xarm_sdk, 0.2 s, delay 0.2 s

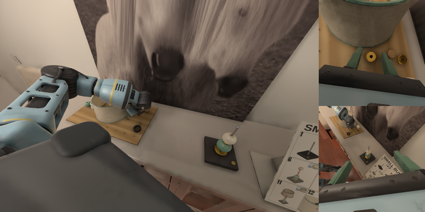R 406 -277 467, 36 75 -56, 93 -22 31, 110. L 442 472 35, 4 64 -77, 100 -5 1, 50. Base. Head 35 41. Camera 148 49 507, 62 44 -65, 58 -82 0
right.set_servo_cartesian([406.3, -276.6, 467.0, 150.9, -50.4, 100.1])
right.set_gripper_position(850)
left.set_servo_cartesian([442.0, 471.7, 34.8, 179.4, -39.8, 87.7])
left.set_gripper_position(383)
base.move(0.0, 0.0, 0.0)
head.move(35.4, 40.8)

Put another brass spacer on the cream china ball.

right.set_servo_cartesian([406.4, -276.5, 467.0, 150.9, -50.4, 100.1])
left.set_servo_cartesian([442.2, 471.4, 24.3, 179.3, -39.8, 87.7])
